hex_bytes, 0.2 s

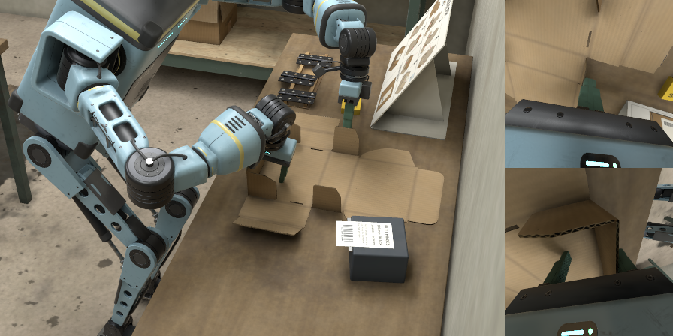R 34 1097 1452, -7 95 29, -95 -15 28, 70. L 234 1046 1580, -5 98 -17, 26 18 95, 0. Base. Camera 1119, 0 60 80, 100 0 0

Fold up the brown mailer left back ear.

8008008008008008005CD7FE6918928937FC7FCFFF800800800
